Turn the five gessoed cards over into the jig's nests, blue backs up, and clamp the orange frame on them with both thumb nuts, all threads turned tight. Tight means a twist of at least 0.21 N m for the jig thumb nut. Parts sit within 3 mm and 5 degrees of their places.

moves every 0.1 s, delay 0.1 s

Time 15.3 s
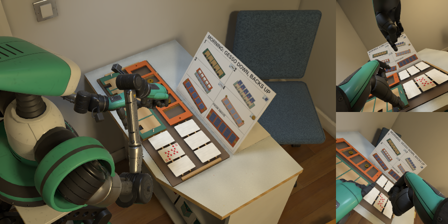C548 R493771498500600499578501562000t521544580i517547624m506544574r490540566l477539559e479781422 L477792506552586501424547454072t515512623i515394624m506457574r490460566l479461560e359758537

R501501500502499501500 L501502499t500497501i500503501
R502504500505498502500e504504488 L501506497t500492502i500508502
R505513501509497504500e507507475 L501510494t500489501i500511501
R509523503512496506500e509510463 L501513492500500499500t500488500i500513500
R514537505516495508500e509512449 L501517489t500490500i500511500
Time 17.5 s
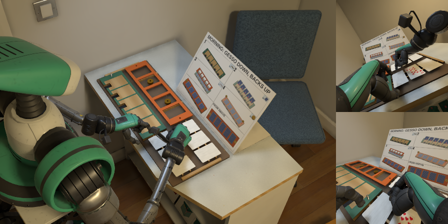C548 R508820507466576555566478572000t521544580i517547624m506544574r490540566l477539559e479788384 L482814500552585502425547453028t515482624i515423625m506457575r490460566l479461560e363771529

R502511499 L511507500t500496500i500504500
R501511499 L515509502t500496500i500504500
R501509500 L517510503i500504500
R500507500 L516509505t500496500i500504500
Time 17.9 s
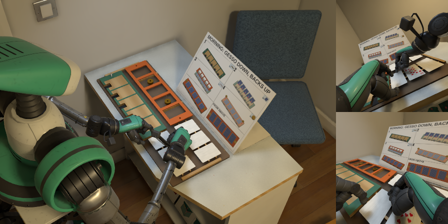C548 R509824507466576555566478571000t521544580i517547624m506544574r490540566l477539559e479788384 L486817500552585502425547453020t515477624i515428625m506457575r490460566l479461560e367772528

R500505500 L514508505t500496500i500504500
L510505504t499496500i499504500
L507503503t499496500i499504500
L504501502t500496500i500504500
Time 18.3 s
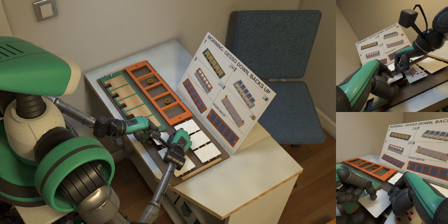C548 R509826507466576555566478572000t521544580i517547624m506544574r490540566l477539559e480788384 L491820502552585502425547453014t515473624i515432625m506457575r490460566l479461560e371774527

Lt500496500i500504500
Lt500496500i500504500
Lt500496500i500504500
Lt500496500i501505500
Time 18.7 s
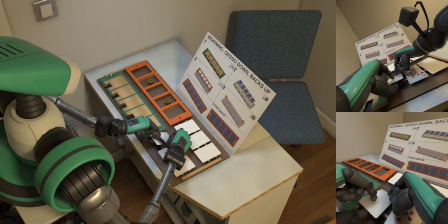C548 R509826507466576555566478571000t521544580i517547624m506544574r490540566l477539559e480788384 L492820502552585502425547453006t515468624i515438625m506457575r490460566l479461560e372775526

Lt500496500i501505500
Lt500495500i501505500
Lt500495500i500505500
Lt500495500i500505500
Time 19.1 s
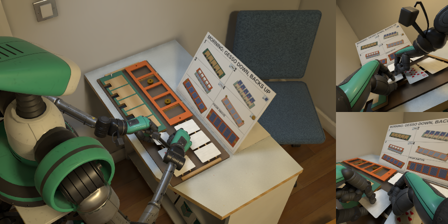C548 R509826507466576555566478571000t521544580i517547624m506544574r490540566l477539559e480788384 L492820502552585502425547453000t515463625i516443626m506457575r490460566l479461560e372775526

Lt500498499i500503499l500500499
Lt501494497i501507497m500500498r500500498l500500498
Lt501489495i502511495m500500497r500500497l501500497
Lt501489496m500500497r500500497
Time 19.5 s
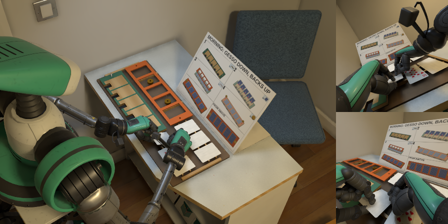C548 R509826507466576555566478571000t521544580i517547624m506544574r490540566l477539559e480788384 L492820502553585502425547453000t515462624i516444626m506456574r490460566l478461559e372775526

R501497498 L500496500t501491497m500500497r500500497l501499497
R502492496 L501489501500500501500m500500497r500500497
R504486493 L502478504499500502500m500500497r500500497l500500498
R506481490 L503467507499499503500m500500497r500500497l500500498e506486515
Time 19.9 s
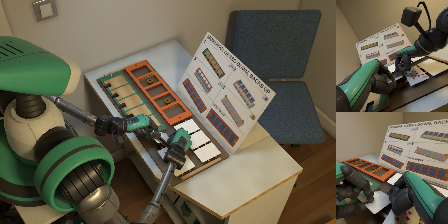C548 R509824506466576555566478571000t521544580i517547624m506544574r490540566l477539559e480787383 L492817503552585502425547453000t515459623i516446625m506456569r490460561l479460555e372774527

R511479488 L501458516496498507500e506476523
R517480489 L496451529493497512500m500500497r500499497l500499498e504465529
R523483497 L486457544490497518500e496456532
R526489508 L475472557487496523500m500500497l500499498e488452529
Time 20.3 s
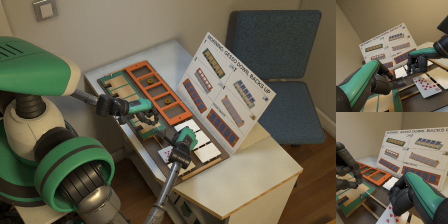C548 R515816502466576555566478571000t521544580i517547624m506544574r490540566l477539559e483785379 L491801511542591497422535448000t515458623i517447624m506456566r490460558l478460553e374766535

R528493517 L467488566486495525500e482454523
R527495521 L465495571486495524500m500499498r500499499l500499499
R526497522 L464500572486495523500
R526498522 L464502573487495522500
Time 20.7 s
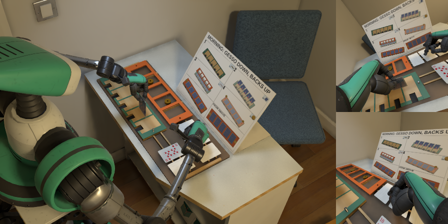C548 R524814507466576555566478572000t521544580i517547624m506544574r490540566l477539559e489782386 L479797533515597484420502441000t515458623i517447624m507456564r490459557l478459551e368748544

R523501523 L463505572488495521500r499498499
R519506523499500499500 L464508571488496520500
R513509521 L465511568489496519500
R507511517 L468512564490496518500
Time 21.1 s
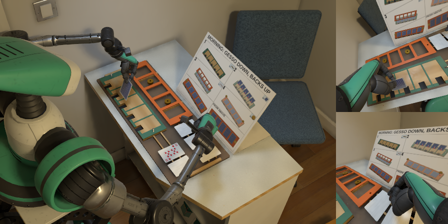C548 R533814516466576555566478572000t521544580i517547624m506544574r490540566l477539559e494779398 L464798561489594467428469438000t515458623i517447624m507455563r490457556l478458551e367742546

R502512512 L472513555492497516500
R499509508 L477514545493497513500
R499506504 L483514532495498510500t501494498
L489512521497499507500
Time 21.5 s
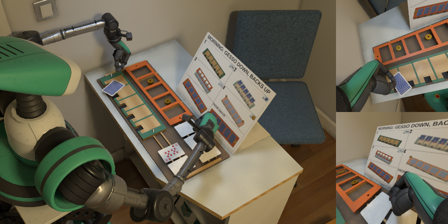C548 R535819522466577554566478572000t521544580i517547624m506544574r490540566l477539559e494778406 L451804584470582452441444441000t515458623i517449624m507455563r490457556l478458551e378743547

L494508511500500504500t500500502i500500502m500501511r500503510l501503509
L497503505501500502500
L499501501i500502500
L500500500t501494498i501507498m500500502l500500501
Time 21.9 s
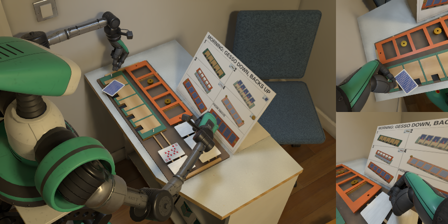C548 R535819522466577554566478572000t521544580i517547624m506544574r490540566l477539559e494778406 L448806588466580450444440442000t514459625i517447626m507456573r490460565l479461559e384744547

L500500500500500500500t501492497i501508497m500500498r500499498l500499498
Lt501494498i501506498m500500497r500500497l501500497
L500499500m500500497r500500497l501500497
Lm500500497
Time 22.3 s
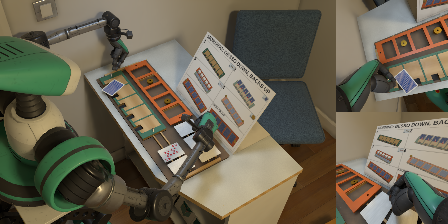C548 R535819522466577554566478572000t521544580i517547624m506544574r490540566l477539559e494778406 L448806588466580450444440442000t514459625i517448626m507456571r490460563l479461557e384744547

Lt501498499i500499500m500501499r500499499
Lt500512502i500489502m499501514l500499499
Lt499533503i502466503m498487539r500500501l500499500
Lt501540501i503454499m499456551r500500502l500500502
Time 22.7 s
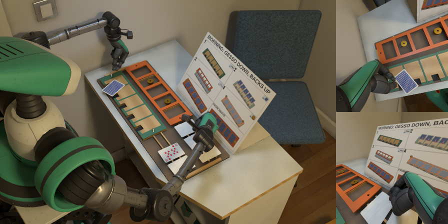C548 R535819522466577554566478572000t521544580i517547624m506544574r490540566l477539559e494778406 L448806588466580450444440442001t514465626i516441627m506458580r490459562l479460556e384744547

Lt501538496i506463496m501446537l500501503
Lt501523495i506481496m502459514r500500502
Lt500513497i504489497m501480501r500500502l500500502
Lm500487500r500500502
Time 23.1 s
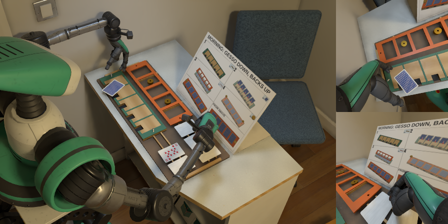C548 R535819522466577554566478572000t521544580i517547624m506544574r490540566l477539559e494778406 L448806588466580450444440442092t515508624i523400626m506404626r490459564l478461559e384744547

Lm500492500
hold
hold
L499500499502500499500
L498500497505499498500
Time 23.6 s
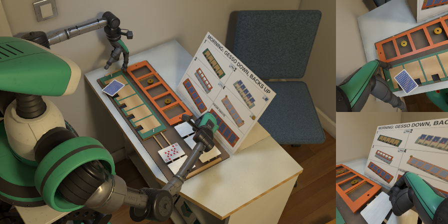C548 R535819522466577554566478572000t521544580i517547624m506544574r490540566l477539559e494778406 L448806588466580450444440442096t515512623i524396625m506394626r490459566l478461560e384744547

L494502490510499496500
L491503481514499494500
L484507469518498492500
L480510459520497490500
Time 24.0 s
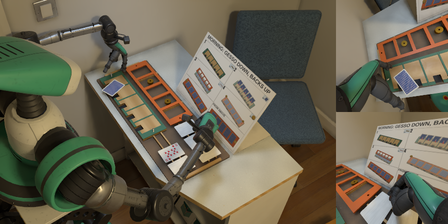C548 R535820522466577554566478572000t521544580i517547624m506544574r490540566l477539559e494778406 L447807586470586458443448436096t515512623i524396625m506394626r490459566l478461560e372743547

L477514451522498489500
L477517448523498489500
L480519453521498490500
L486519465517499491500
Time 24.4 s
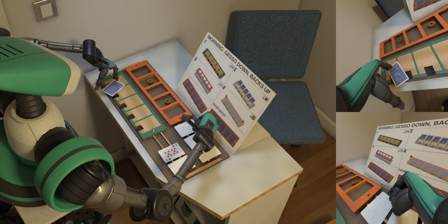C548 R535819522466577554566478572000t521544580i517547624m506544574r490540566l477539559e494778406 L439812572483597485440478423096t515512623i524396625m506394626r490459566l478461560e349735542

L492516479513499493500
L496512490509499495500
L499507495505499497500
hold
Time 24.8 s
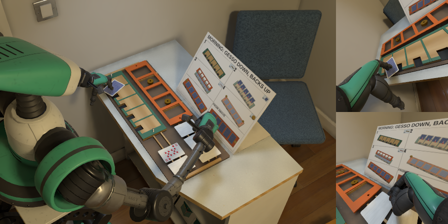C548 R535819522466577554566478572000t521544580i517547624m506544574r490540566l477539559e494778406 L434820560495599509441505420096t515512623i524396625m506394626r490459566l478461560e345734540

L500501500501500500500
hold
hold
hold
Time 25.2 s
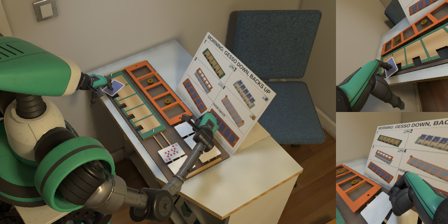C548 R535819522466577554566478572000t521544580i517547624m506544574r490540566l477539559e494778406 L434821560496599512441507420096t515512623i524396625m506394626r490459566l478461560e345735540

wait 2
L500504502501499502500
L501508504501499503500
L501510504501499502500
L501507503501499501500
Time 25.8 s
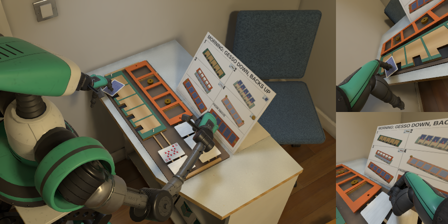C548 R535819522466577554566478572000t521544580i517547624m506544574r490540566l477539559e494778406 L434822561494599512441506419096t515512623i524396625m506394626r490459566l478461560e346736540

L500504501
hold
Li500498499
hold
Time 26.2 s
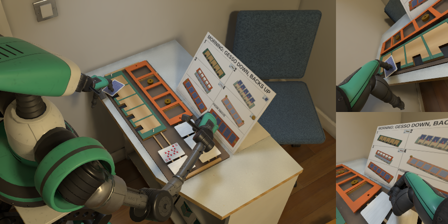C548 R535819522466577554566478572000t521544580i517547624m506544574r490540566l477539559e494778406 L434824561493599514442507419096t515512623i524396625m506394625r490459566l478461560e347738540

Li500497499
L499502500500500502500
L500502499502500505500i501496499
L500501500503501505500
L498501502502503503500
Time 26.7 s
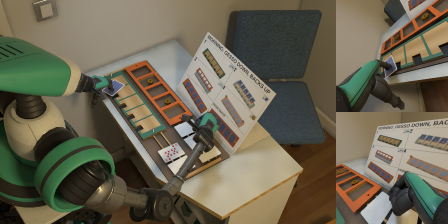C548 R535819522466577554566478572000t521544580i517547624m506544574r490540566l477539559e494778406 L434824561491598515442507419096t515512623i524393624m507393625r490459566l478461560e347739540

L495501505500505501500i500499500
L493501507499507501500
L492501508499508501500
L493501508499509500500i500501500
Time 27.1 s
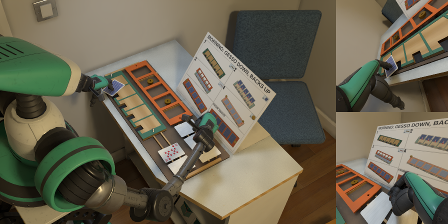C548 R535819522466577554566478572000t521544580i517547624m506544574r490540566l477539559e494778406 L433824563489598518437507423096t515512623i524393624m507393625r490459566l478461560e346737540

L492501509500509500500
L492501509500510500500
L493501509499509500500i499503501
L493500508499508500500i499504502
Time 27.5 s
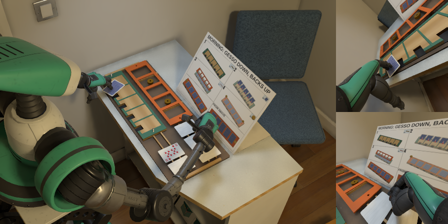C548 R535819522466577554566478572000t521544580i517547624m506544574r490540566l477539559e494778406 L431824566491598519428508431096t515512623i524394624m507393625r490459566l478461560e343732539

L494500507499507500500
L495501506500506501500i500501501m499500500
L497501504500504501500i500499500
hold
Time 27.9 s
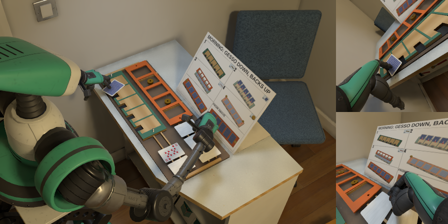C548 R535819522466577554566478572000t521544580i517547624m506544574r490540566l477539559e494778406 L428824569494598520420507440096t515512623i524396625m506394625r490459566l478461560e341729539

hold
L500501501m501500500
Lm501501500
hold
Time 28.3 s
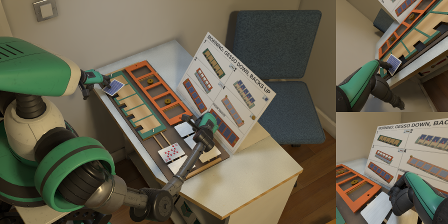C548 R535819522466577554566478572000t521544580i517547624m506544574r490540566l477539559e494778406 L428824570494598520419507441096t515512623i524394624m506393625r490459566l478461560e341729539

hold
L501498499500499500500
L501496498500498499500
L503495496502495496500
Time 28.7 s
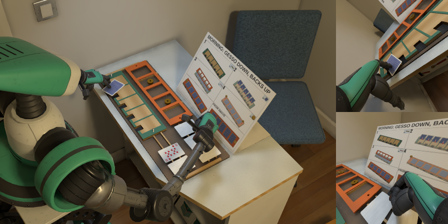C548 R535819522466577554566478572000t521544580i517547624m506544574r490540566l477539559e494778406 L428824570494598520420507441096t515512623i524394624m506394625r490459566l478461560e341728539

L504497493504493494500
L506501490506490491500
L507504488507488490500
L509507488507486489500
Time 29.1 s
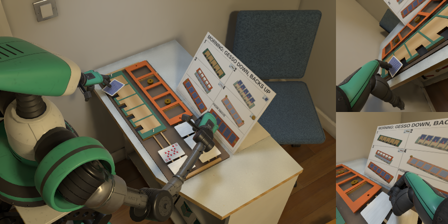C548 R535819522466577554566478572000t521544580i517547624m506544574r490540566l477539559e494778406 L429823568500597524426516435096t515512623i524394624m506394625r490459566l478461560e341730539

L509508488507486488500
L509510490507487489500
L509511491507488490500
L507511493505491492500
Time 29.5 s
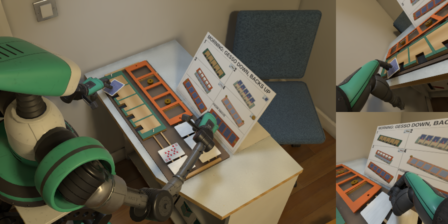C548 R535819522466577554566478572000t521544580i517547624m506544574r490540566l477539559e494778406 L433826564510593534444534425096t515512623i524394624m507394625r490459566l478461560e345739538

L504509495503494495500e509516499
L502506498502497498500
L501504500
L500504500
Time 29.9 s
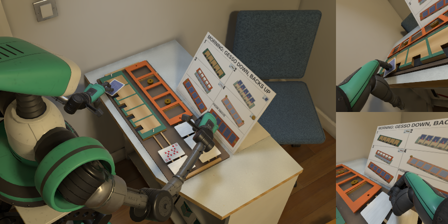C548 R535819522466577554566478572000t521544580i517547624m506544574r490540566l477539559e494778406 L436829562513591540454541422096t515512623i523394624m506394625r490459566l478461560e348747538

hold
hold
hold
L498502501499502501500
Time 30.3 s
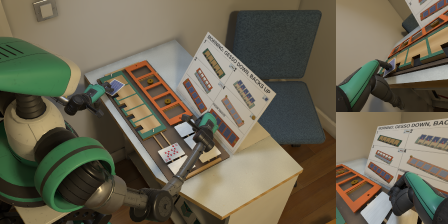C548 R535819522466577554566478572000t521544580i517547624m506544574r490540566l477539559e494778406 L436830562514590541454543422096t515512623i523394624m506393625r490459566l478461560e348748538

L497502502499504501500
L495502504499505500500
L494502506499506500500
L494502507499507501500i501501501
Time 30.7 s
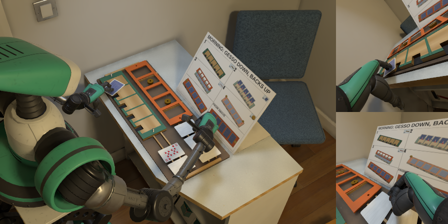C548 R535819522466577554566478572000t521544580i517547624m506544574r490540566l477539559e494778406 L435830562516590541451543424096t515512623i524393624m507393625r490459566l478461560e347746538

L493502507499507501500m499501501
L493502507499507501500i500502501m499502501
L493502507499506501500
L495502506498505501500i499502501
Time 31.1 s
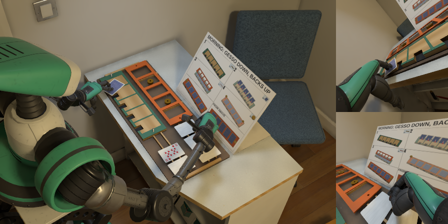C548 R535819522466577554566478572000t521544580i517547624m506544574r490540566l477539559e494778406 L433830565520590539443543430096t515512623i525393624m506393625r490459566l478461560e345742538

L495502504498504501500
Li499503501
Lm500503501
Li498503501
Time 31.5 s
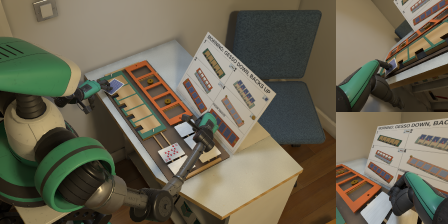C548 R535819522466577554566478572000t521544580i517547624m506544574r490540566l477539559e494778406 L432829566522590538440543432096t515512623i524394624m506393626r490459566l478461560e343739538

hold
Lm500503500
L498502501502500504500m500504500
L498500501507500510500
L498500501508500511500
hold
L498501501m500498500
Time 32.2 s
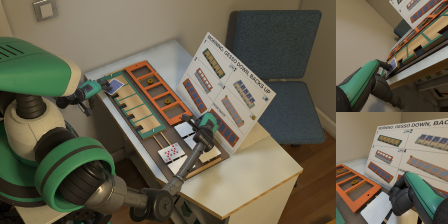C548 R535819522466577554566478572000t521544580i517547624m506544574r490540566l477539559e494778406 L431829567514589544436542436096t515512623i523395624m506396625r490459566l478461560e344740538

L497501502
L495501503i500502501
L493501503
L492501503
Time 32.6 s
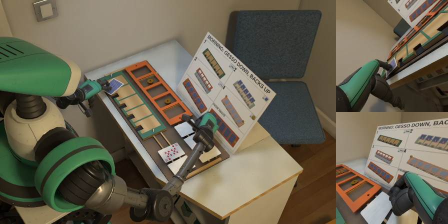C548 R535819522466577554566478572000t521544580i517547624m506544574r490540566l477539559e494778406 L430829567513588545436542436096t515512623i523395624m506394625r490459566l478461560e344740538

L493501503i500502501
L495501502
Li500503501
Li500503501
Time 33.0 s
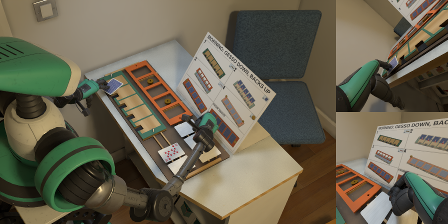C548 R535819522466577554566478572000t521544580i517547624m506544574r490540566l477539559e494778406 L428829568513588545436542436096t515512623i524394624m506394625r490459566l478461560e343738538

hold
hold
L499500500
L499499500
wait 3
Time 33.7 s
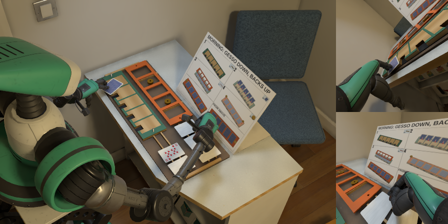C548 R535819522466577554566478572000t521544580i517547624m506544574r490540566l477539559e494778406 L428829568512588545436542436096t515512623i524396625m506394625r490459566l478461560e343738538

L500500501
L499500502i501500500
L497500504
L495500505i500499500
hold
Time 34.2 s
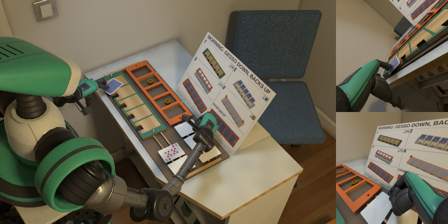C548 R535819522466577554566478572000t521544580i517547624m506544574r490540566l477539559e494778406 L427829569512588545436542436096t515512623i525396625m506394625r490459566l478461560e343738538

hold
Li499500500
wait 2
L500496501
L499492500498501501500
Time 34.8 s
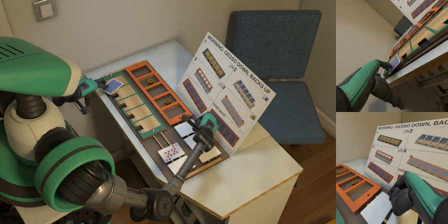C548 R535819522466577554566478572000t521544580i517547624m506544574r490540566l477539559e494778406 L426829570512589545435541436096t515512623i523394624m506394625r490459566l478461560e342737538

L496488498494502502500
L493488496490504502500
L490489494487505503500
L488492493485506503500
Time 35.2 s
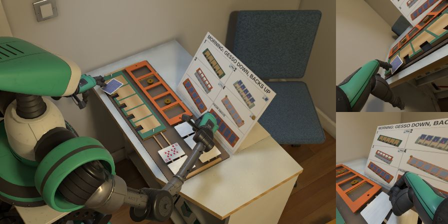C548 R535819522466577554566478572000t521544580i517547624m506544574r490540566l477539559e494778406 L425825569511592538433535435096t515512623i523394624m506394625r490459566l478461560e340731538

L487494492483506504500
L487495493483506504500
L490497494486505503500
L493499496490504501500
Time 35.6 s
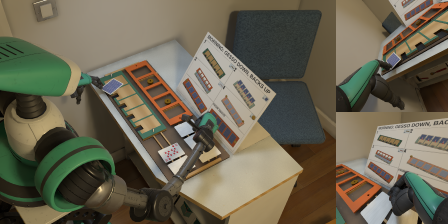C548 R535819522466577554566478572000t521544580i517547624m506544574r490540566l477539559e494778406 L419823565508599514425515435096t515512623i523394624m506394625r490459566l478461560e337720536

L496500498
L498499500498501500500
hold
L500500500
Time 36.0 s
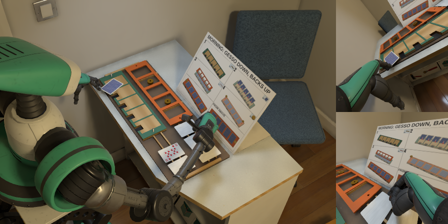C548 R535819522466577554566478572000t521544580i517547624m506544574r490540566l477539559e494778406 L418823564508599507424511436096t515512623i523394624m506394625r490459566l478461560e336716536

hold
Lm500501500
Li498500500m499515500
Li495500500m498544487
Li493500500m500556463
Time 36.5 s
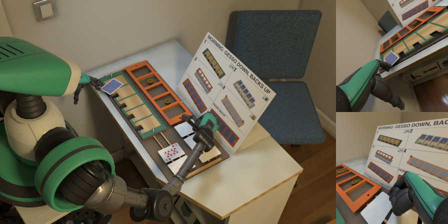C548 R535819522466577554566478572000t521544580i517547624m506544574r490540566l477539559e494778406 L418823564508599507424511436096t515512623i522394624m505405625r490459566l478461560e336716536

Lm501539455
Li497500500m502516469
hold
Lm500501493
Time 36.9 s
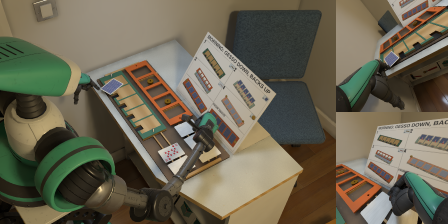C548 R535819522466577554566478572000t521544580i517547624m506544574r490540566l477539559e494778406 L418823564508599507424511436071t515512623i516395624m506456580r490459566l478461560e336716536

hold
L500501499m500500497
L500504499
L501507498
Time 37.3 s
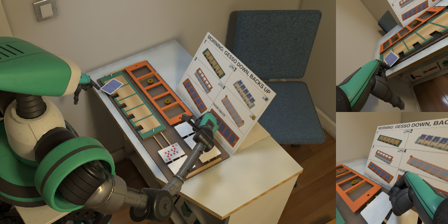C548 R535819522466577554566478572000t521544580i517547624m506544574r490540566l477539559e494778406 L418823564508599507424511436071t515512623i515394624m506456574r490459566l478461560e336717536

L501508498
L502508499
L502505501
L503503502
